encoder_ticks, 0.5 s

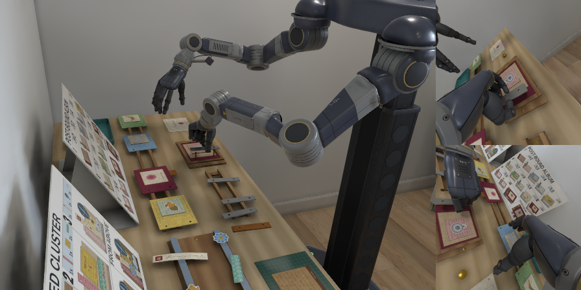R joints 76 64 -74 86 84 -70 -39, 507 -361 140, 5 -2 -100, 76 64 2, 96, tips 15 -12 123, 21 106 124, 4 106 125, -13 107 122, -28 104 102. L joints -4 57 -74 66 68 -55 -31, 444 -182 44, 7 -1 -100, 0 100 -1, 7, tips 17 -30 107, 18 -61 108, 6 -44 66, -10 -42 59, -21 -40 54. Torso joints 591. Base. Camera 815 923 639, -32 -84 -44, -94 33 4
2908,2775,1204,3022,2998,1252,1600,96,15,-12,123,21,106,124,4,106,125,-13,107,122,-28,104,102,2007,2696,1210,2798,2825,1428,1692,7,17,-30,107,18,-61,108,6,-44,66,-10,-42,59,-21,-40,54,591,0,0,2048

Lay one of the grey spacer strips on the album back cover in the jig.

2908,2775,1204,3022,2998,1252,1600,96,15,-12,123,21,106,124,4,106,125,-13,107,122,-28,104,102,2006,2688,1211,2793,2824,1438,1689,0,16,-32,106,18,-57,106,6,-44,66,-10,-42,59,-21,-40,54,591,0,0,2048
